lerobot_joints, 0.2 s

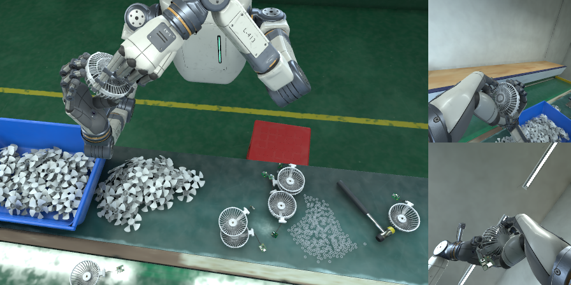R joints 45 14 -15 87 9 57 87, 430 -111 579, -13 76 64, -1 -64 76, 78, tips 15 2 125, 22 95 125, 4 95 125, -13 89 122, -28 91 108. L joints 100 13 -39 96 63 -85 78, 430 -96 593, 13 -74 -66, -94 12 -32, 54, tips 15 -1 124, 15 -97 126, 6 -44 64, -9 -41 57, -22 -42 52. Torso joints 562. Camera 797 164 1006, -50 -12 -86, -14 99 -5
{"right_j1.pos": 44.5, "right_j2.pos": 14.4, "right_j3.pos": -15.2, "right_j4.pos": 86.7, "right_j5.pos": 9.4, "right_j6.pos": 57.4, "right_j7.pos": 86.9, "right_grip.pos": 81, "right_thumb_x.pos": 15.1, "right_thumb_y.pos": 2.2, "right_thumb_z.pos": 124.5, "right_index_x.pos": 22.0, "right_index_y.pos": 94.7, "right_index_z.pos": 125.3, "right_middle_x.pos": 3.7, "right_middle_y.pos": 95.4, "right_middle_z.pos": 125.3, "right_ring_x.pos": -13.0, "right_ring_y.pos": 89.1, "right_ring_z.pos": 121.8, "right_little_x.pos": -27.7, "right_little_y.pos": 90.8, "right_little_z.pos": 108.3, "left_j1.pos": 99.9, "left_j2.pos": 12.6, "left_j3.pos": -38.5, "left_j4.pos": 96.2, "left_j5.pos": 62.8, "left_j6.pos": -84.9, "left_j7.pos": 77.9, "left_grip.pos": 56, "left_thumb_x.pos": 15.1, "left_thumb_y.pos": -1.2, "left_thumb_z.pos": 124.4, "left_index_x.pos": 14.8, "left_index_y.pos": -97.0, "left_index_z.pos": 126.2, "left_middle_x.pos": 6.2, "left_middle_y.pos": -43.7, "left_middle_z.pos": 63.8, "left_ring_x.pos": -9.5, "left_ring_y.pos": -41.1, "left_ring_z.pos": 57.3, "left_little_x.pos": -21.6, "left_little_y.pos": -41.6, "left_little_z.pos": 52.0, "t1.pos": 561.6}

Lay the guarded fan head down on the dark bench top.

{"right_j1.pos": 44.5, "right_j2.pos": 14.4, "right_j3.pos": -15.2, "right_j4.pos": 86.6, "right_j5.pos": 9.5, "right_j6.pos": 57.4, "right_j7.pos": 86.9, "right_grip.pos": 65, "right_thumb_x.pos": 18.2, "right_thumb_y.pos": 45.2, "right_thumb_z.pos": 116.5, "right_index_x.pos": 20.7, "right_index_y.pos": 70.7, "right_index_z.pos": 124.8, "right_middle_x.pos": 3.9, "right_middle_y.pos": 82.3, "right_middle_z.pos": 124.8, "right_ring_x.pos": -12.4, "right_ring_y.pos": 83.6, "right_ring_z.pos": 121.8, "right_little_x.pos": -28.1, "right_little_y.pos": 91.6, "right_little_z.pos": 108.7, "left_j1.pos": 99.9, "left_j2.pos": 12.6, "left_j3.pos": -38.5, "left_j4.pos": 96.2, "left_j5.pos": 62.9, "left_j6.pos": -84.8, "left_j7.pos": 77.8, "left_grip.pos": 41, "left_thumb_x.pos": 15.3, "left_thumb_y.pos": -16.6, "left_thumb_z.pos": 124.9, "left_index_x.pos": 15.3, "left_index_y.pos": -85.9, "left_index_z.pos": 128.6, "left_middle_x.pos": 6.1, "left_middle_y.pos": -44.7, "left_middle_z.pos": 62.8, "left_ring_x.pos": -10.2, "left_ring_y.pos": -42.3, "left_ring_z.pos": 56.1, "left_little_x.pos": -21.3, "left_little_y.pos": -41.8, "left_little_z.pos": 50.6, "t1.pos": 561.7}
